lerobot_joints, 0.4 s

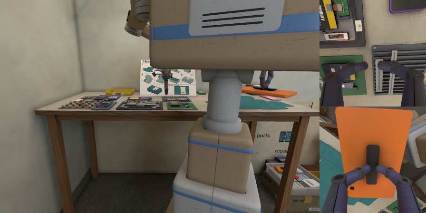R joints 112 19 -116 117 -64 9 36, 332 -165 939, 0 0 -100, -87 50 0, 10, tips 0 -13 144, 0 14 145. L joints 92 46 -112 96 -68 -2 -17, 389 345 849, 1 0 -100, 92 39 1, 17, tips 0 17 130, 0 -16 130. Torso joints 523. Base. Camera -551 -9 1029, 89 38 -25, 39 -92 1
{"right_j1.pos": 111.6, "right_j2.pos": 18.7, "right_j3.pos": -115.9, "right_j4.pos": 117.1, "right_j5.pos": -64.4, "right_j6.pos": 8.7, "right_j7.pos": 36.0, "right_grip.pos": 8, "right_thumb_x.pos": 0.0, "right_thumb_y.pos": -12.7, "right_thumb_z.pos": 143.6, "right_index_x.pos": 0.0, "right_index_y.pos": 13.8, "right_index_z.pos": 144.9, "left_j1.pos": 92.0, "left_j2.pos": 45.8, "left_j3.pos": -112.1, "left_j4.pos": 96.2, "left_j5.pos": -68.2, "left_j6.pos": -2.1, "left_j7.pos": -16.8, "left_grip.pos": 13, "left_thumb_x.pos": 0.0, "left_thumb_y.pos": 17.1, "left_thumb_z.pos": 130.2, "left_index_x.pos": 0.0, "left_index_y.pos": -16.2, "left_index_z.pos": 130.5, "t1.pos": 523.2, "forward.pos": 0.0, "left.pos": 0.0, "turn_left.pos": 0.0}

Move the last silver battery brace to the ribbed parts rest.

{"right_j1.pos": 112.1, "right_j2.pos": 18.8, "right_j3.pos": -115.7, "right_j4.pos": 117.1, "right_j5.pos": -64.6, "right_j6.pos": 9.2, "right_j7.pos": 36.1, "right_grip.pos": 0, "right_thumb_x.pos": 0.0, "right_thumb_y.pos": 22.9, "right_thumb_z.pos": 118.8, "right_index_x.pos": 0.0, "right_index_y.pos": -34.8, "right_index_z.pos": 103.2, "left_j1.pos": 94.7, "left_j2.pos": 61.2, "left_j3.pos": -116.0, "left_j4.pos": 115.9, "left_j5.pos": -68.3, "left_j6.pos": -8.2, "left_j7.pos": -14.0, "left_grip.pos": 13, "left_thumb_x.pos": 0.0, "left_thumb_y.pos": 17.0, "left_thumb_z.pos": 130.2, "left_index_x.pos": 0.0, "left_index_y.pos": -16.3, "left_index_z.pos": 130.4, "t1.pos": 520.1, "forward.pos": 0.0, "left.pos": -0.1, "turn_left.pos": 0.0}
